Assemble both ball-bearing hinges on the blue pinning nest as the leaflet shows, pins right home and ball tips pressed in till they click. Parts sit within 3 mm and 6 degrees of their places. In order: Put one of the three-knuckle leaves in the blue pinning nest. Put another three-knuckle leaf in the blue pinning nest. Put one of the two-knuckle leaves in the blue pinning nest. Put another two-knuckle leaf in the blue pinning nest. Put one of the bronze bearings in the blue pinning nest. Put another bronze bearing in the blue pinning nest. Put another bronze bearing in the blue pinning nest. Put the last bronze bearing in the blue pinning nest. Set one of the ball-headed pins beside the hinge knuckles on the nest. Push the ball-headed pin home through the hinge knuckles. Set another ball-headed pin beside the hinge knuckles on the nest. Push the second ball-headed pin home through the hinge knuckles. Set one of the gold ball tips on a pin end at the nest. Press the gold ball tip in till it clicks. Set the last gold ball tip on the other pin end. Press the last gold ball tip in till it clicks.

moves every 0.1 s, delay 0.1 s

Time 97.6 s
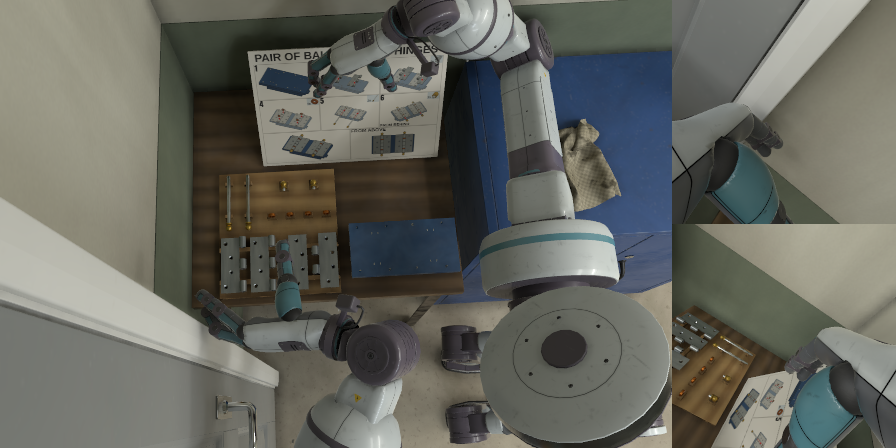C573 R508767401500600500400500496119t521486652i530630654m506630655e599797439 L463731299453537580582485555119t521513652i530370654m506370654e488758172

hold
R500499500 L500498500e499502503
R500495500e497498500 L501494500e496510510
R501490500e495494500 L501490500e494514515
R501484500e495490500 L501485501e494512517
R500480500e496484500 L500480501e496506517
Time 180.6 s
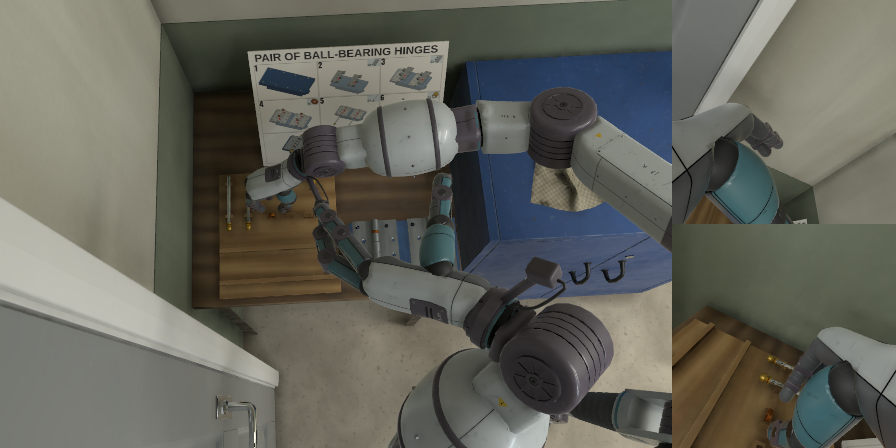C573 R461831359497599489400497500014t521534653i523582655m509554593e601758375 L512669307481536591595485526119t521514652i530370654m506370654e522746217

R501503497
R501506495499500501500
R501510494
R500510496
R500510498
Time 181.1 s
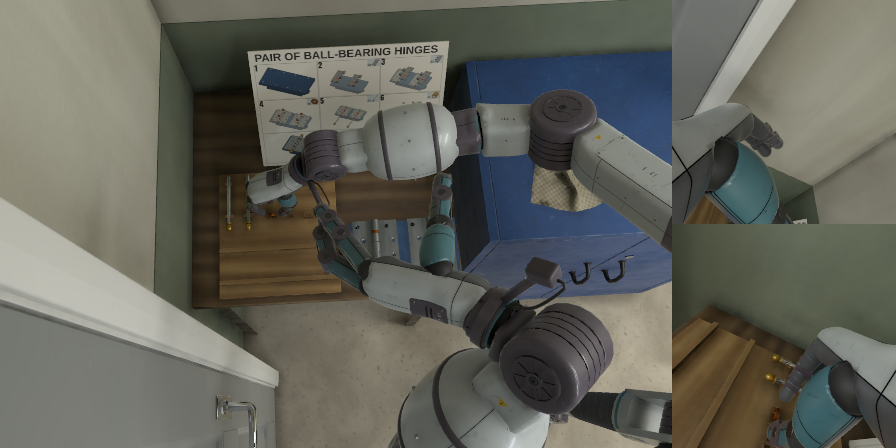C573 R461833357496599489400496500014t521534653i523582655m509554593e601759374 L512669307481536591595485526119t521514652i530370654m506370654e522746217

R500508500
R500505500
hold
hold
Rt500501500i500499500
Rt499504500i500496500
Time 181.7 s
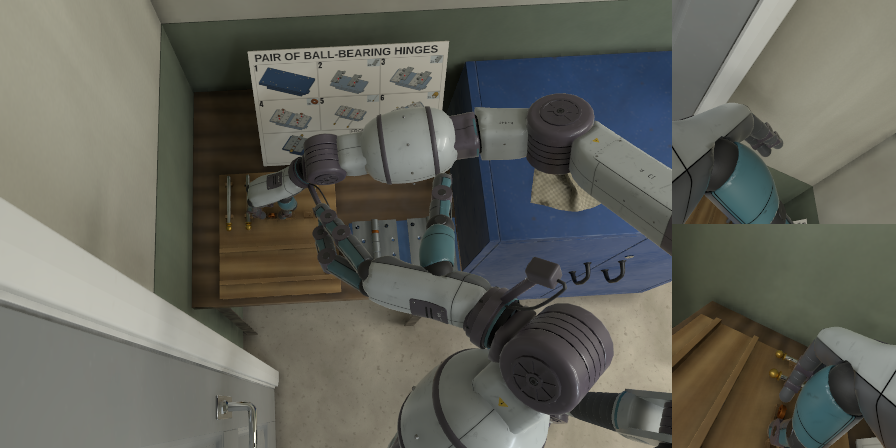C573 R461836356496599488400496500012t522536653i523582655m509554593e601761373 L512669307481536591595485526119t521514652i530370654m506370654e522746217

Rt500508500i501493500
R500500501t500504500i501490500
Rt500504500i500496500
Rt500501499i500499499
Rt500505498i500497498m500500497
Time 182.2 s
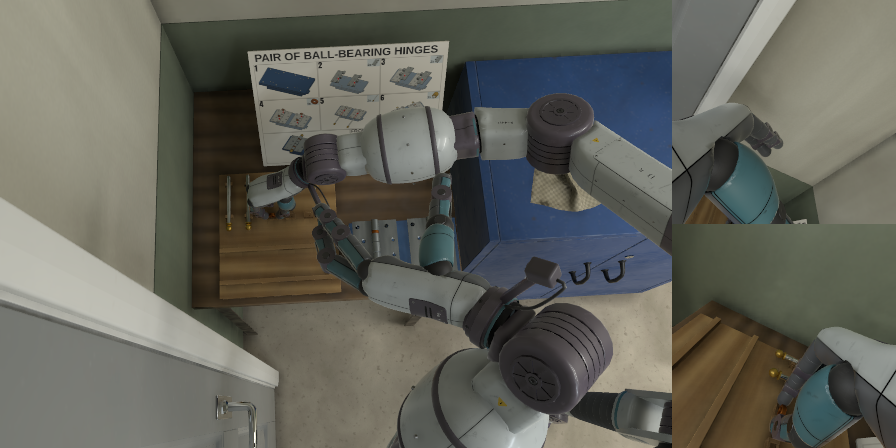C573 R461836357496599489400496500003t521541653i524575655m509554593e601761373 L512669307481536591595485526119t521514652i530370654m506370654e522746217

Rt501506498i501495498m500499496
Rt501507498i501493498
Ri501493498m500500496
Rt500507498i501493498m500500496
Ri501493498m500500496
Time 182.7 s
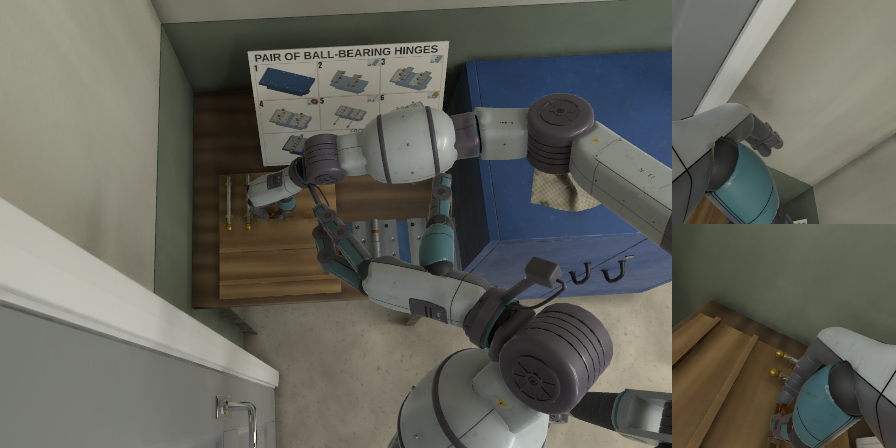C573 R461836357496599489400496500001t522543652i524575654m509554589e601761373 L512669307481536591595485526119t521514652i530370654m506370654e522746217

Rm500500496
R500498500m500500496
R500490500t501505499i501494499m500500496
R501480499m500500496
R508471497i501495499m500501497e509485513
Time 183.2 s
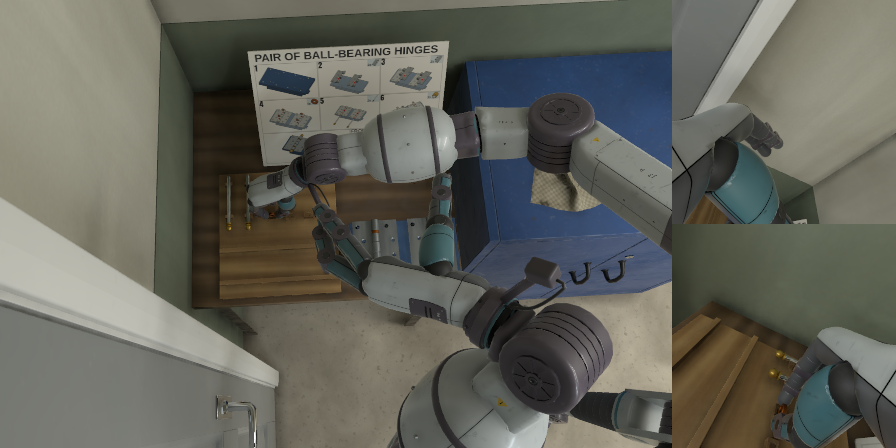C573 R461835357496599489400496500001t521543652i524575654m509554582e601760373 L512669307481537591595485526119t521514652i530370654m506370654e522746217

R517469494
R532474490t501505499m500502499
R544482486499500499500m500501499
R551488484
R553489483i500496499e544490522
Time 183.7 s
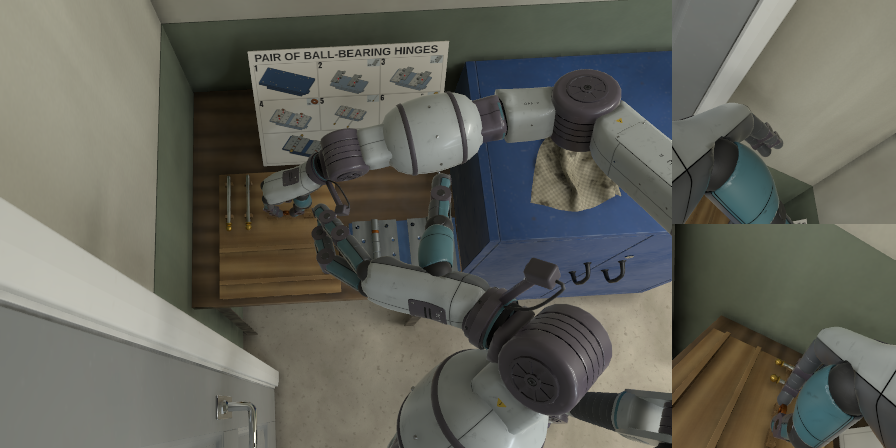C573 R470822354496599489400496501002t521543653i524575655m509556579e613754383 L512669307481536591595485526119t521514652i530370654m506370654e522746216

R554491483499500499500e543488520
R554493483m500500501e542488517
R553494482499500499500t502505499i501494498e542488514
R554497482e541488512
R554500482e540487510
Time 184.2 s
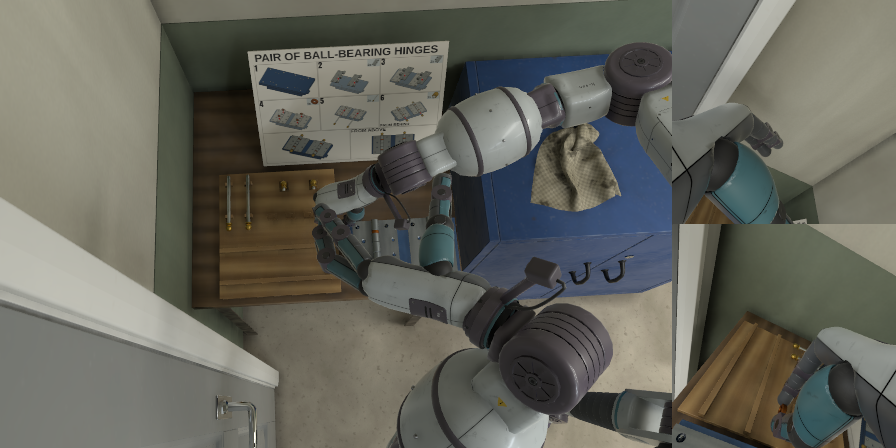C573 R501816345495599489400495502002t521543653i524575655m509556579e636749393 L512669307481536591596485526119t521514652i530370654m506370654e522746217

R554501483499500499500
R554500483
R555502483
R554501483500500499500
R553500483
